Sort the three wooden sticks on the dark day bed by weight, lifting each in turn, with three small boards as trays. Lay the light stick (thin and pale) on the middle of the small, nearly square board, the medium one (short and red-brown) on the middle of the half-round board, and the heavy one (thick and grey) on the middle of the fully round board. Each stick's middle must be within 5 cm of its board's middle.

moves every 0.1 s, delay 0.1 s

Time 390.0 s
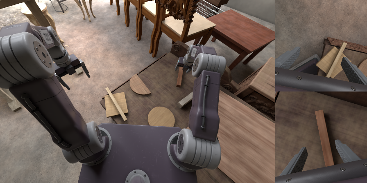C559 R585676403509595531596500472075e564583326 L418635346500600500574500567110e442542292

hold
hold
hold
R500500500
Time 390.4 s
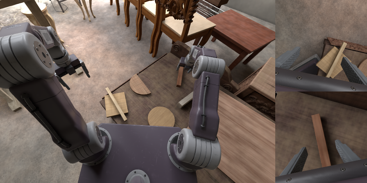C559 R588678404510594532596500471075e566586327 L418635346500600500574500567110e442542292

R500501500
R500508501
R501516502
R501524503
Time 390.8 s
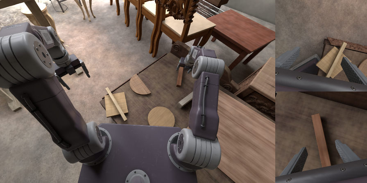C559 R588679405510594532596500471075e566587327 L418635346500600500574500567110e442542293

R501528504
R501527504
R501523503
R501517502
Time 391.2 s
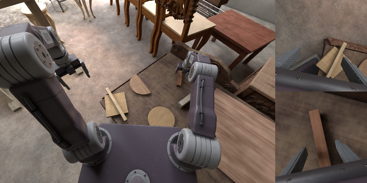C559 R588691406510594532596500471075e566598329 L418635346500600500574500567110e442542292

R500511501
R500505500
hold
hold
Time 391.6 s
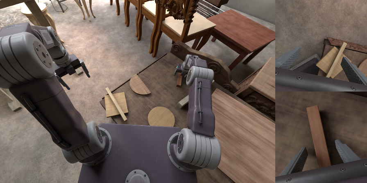C559 R588696407510594532596500471075e566604330 L418635346500600500574500567110e442542292

R500499499500500500460
R500499499500500500460
R500499500500500500460
R500499500500500500460
R500499499500500500465
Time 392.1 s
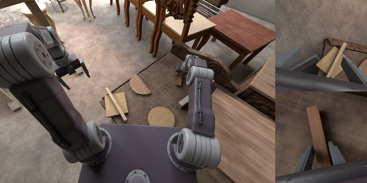C559 R588696407510594532596500471035e567604330 L418635346500600500574500567110e442542292

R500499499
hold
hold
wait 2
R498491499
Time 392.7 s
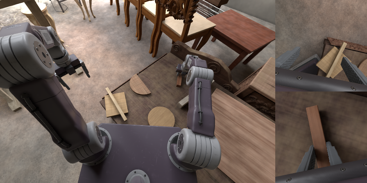C559 R588696407510594532596500471029e567604330 L418635346500600500574500567110e442542292

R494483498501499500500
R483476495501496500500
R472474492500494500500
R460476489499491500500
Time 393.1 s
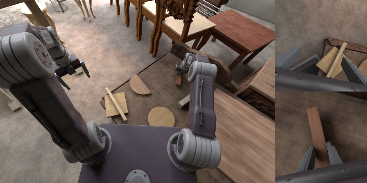C559 R583689406509594534597500474030e565596329 L418635346500600500574500567110e442542292

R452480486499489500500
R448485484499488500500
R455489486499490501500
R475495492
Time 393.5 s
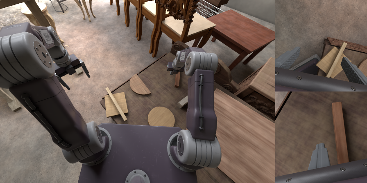C559 R563682400504594534599499490000e556580326 L418635346500600500574500567110e442542293

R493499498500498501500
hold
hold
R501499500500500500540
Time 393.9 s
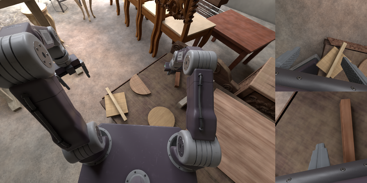C559 R560681399502594534600500493000e554578326 L418635346500600500574500567110e442542293

R508497501500502500540
R517495502500504500540
R527493503500506500540
R533492505500507500535
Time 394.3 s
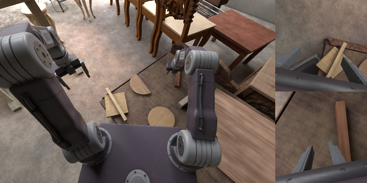C559 R565680400504594534599500489055e555578326 L418635346500600500574500567110e442542293

R535492506500508500500
R534493506500508500500
R528497505500506500500
R519500504500504499500
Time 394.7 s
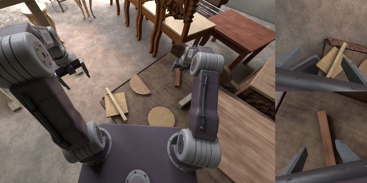C559 R579677403507594533598500478075e561581326 L418635346500600500574500567110e442542293

R510501502
R503500500501501500500
R500499499
hold
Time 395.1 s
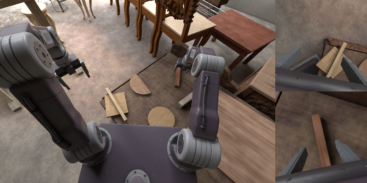C559 R583678403508594533597500475075e564583326 L418635346500600500574500567110e442542292

hold
hold
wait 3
R500508501
R500517502
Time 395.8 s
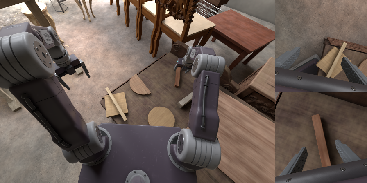C559 R583678403508594533597500475075e564583326 L418635346500600500574500567110e442542293

R500525502
R500528503
R501527503
R501524503
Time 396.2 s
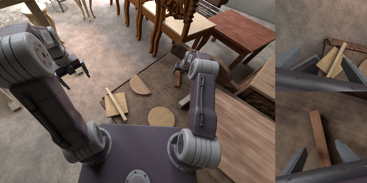C559 R583689405508594533597500475075e564591328 L418635346500600500574500567110e442542293

R501517502
R500511501
R500505500
hold
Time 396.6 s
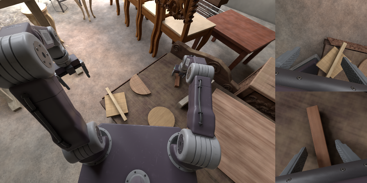C559 R583696406508594533597500475075e564599330 L418635346500600500574500567110e442542292

hold
R500499500500500500460
R500499500500500500460
R500499499500500500460
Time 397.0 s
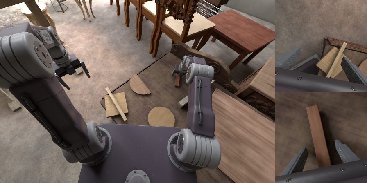C559 R583696406508594533597500475057e564599330 L418635346500600500574500567110e442542293

R500499499500500500460
R500499500500500500465
hold
hold
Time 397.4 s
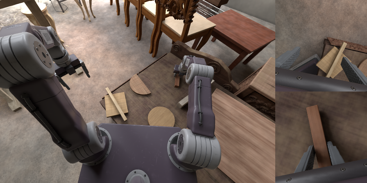C559 R583696406508594533597500475035e564599330 L418635346500600500574500567110e442542293

hold
hold
R500499499
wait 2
R498491499500499500500
R495483498500498500500
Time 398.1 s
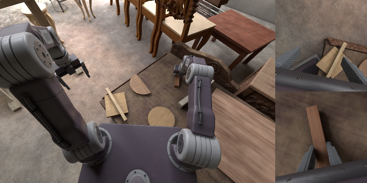C559 R583696406508594533597500475029e564599330 L418635346500600500574500567110e442542292

R485477495500496500500
R475475492500494500500
R464475489500492500500
R455479487500490500500
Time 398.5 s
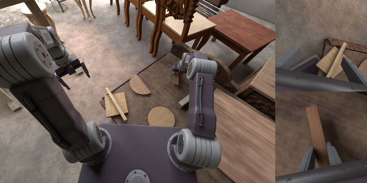C559 R577688404506594534598500481029e561589328 L418635346500600500574500567110e442542292

R450484486500488500500
R449487485499487500500
R449490485499487501500
R448493485499487501500
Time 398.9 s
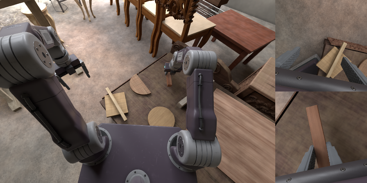C559 R557681398502594535600499497029e552577325 L418635346500600500574500567110e442542293

R448495485500488501500
R448497485500488500500
R447498485500487500500
R447500484500487501500
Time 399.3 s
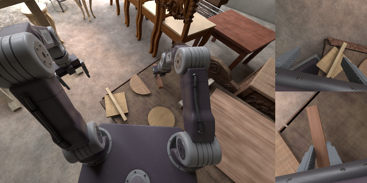C559 R535679392495594534599499515029e542571322 L418635346500600500574500567110e442542293

R448502484500487501500
R449503485500487501500
R454506486499489501500
R461508488500491501500
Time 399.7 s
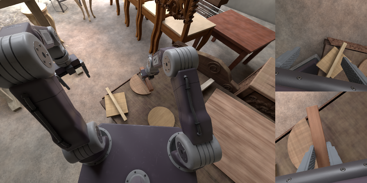C559 R513680386489594533594499534029e532571320 L418635346500600500574500567110e442542293

R472509492500493500500
R483509495500495500500
R492506498
hold
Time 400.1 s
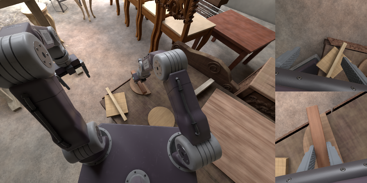C559 R500684382486594531590499543029e525574320 L418635346500600500574500567110e442542293

hold
R501498499
R501500499
R501506499
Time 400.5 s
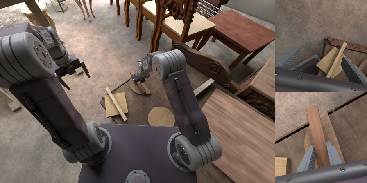C559 R499685382485594531590500544029e525574320 L418635346500600500574500567110e442542293

R501513499
R501514500
R502511500
R501507499
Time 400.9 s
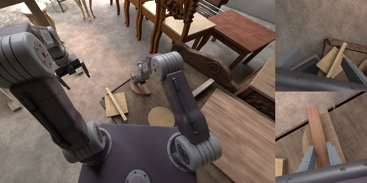C559 R500690382485594531590500544029e525577321 L418635346500600500574500567110e442542293

R501504499
R500501500
hold
hold
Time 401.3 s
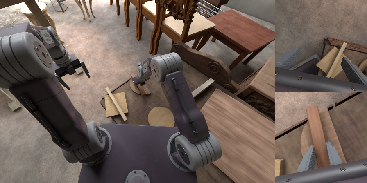C559 R500692382485594531590500544029e524579322 L418635346500600500574500567110e442542293

hold
hold
hold
R501499499
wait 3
R501499500500500500540
R501499500500500500540
R501499500500500500540
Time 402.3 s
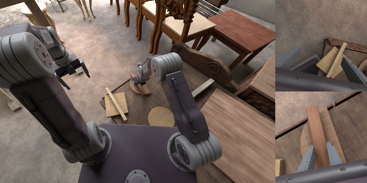C559 R500692382485594531590500544029e525579322 L418635346500600500574500567110e442542293

R500499499500500501540
R500499499500500501513
hold
hold
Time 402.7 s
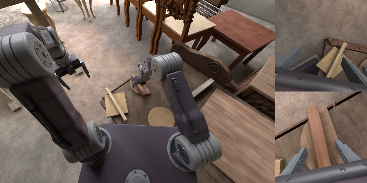C559 R500692382485594531590500544075e525579322 L418635346500600500574500567110e442542293

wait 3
R503490498500501500500
R507479496500502500500
R516470494498505501500
R526467493496508503500
